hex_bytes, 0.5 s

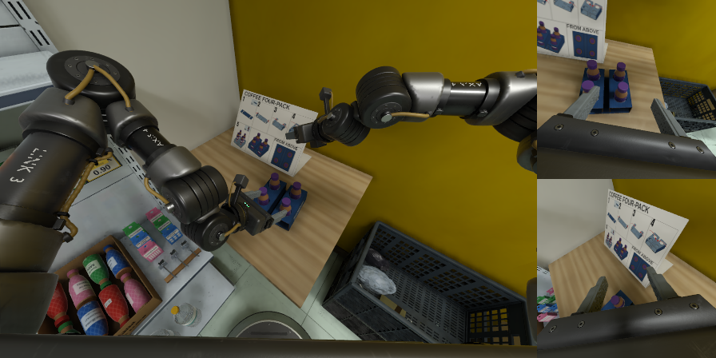R 100 321 505, -32 57 76, 92 0 39, 68. L 2 423 300, 59 52 62, 73 0 -69, 90. Base. Head 1 47. Camera 620, 0 73 68, 100 0 0

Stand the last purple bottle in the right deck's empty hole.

8008008008008008006138127F77FE8008008002DF800800800800800
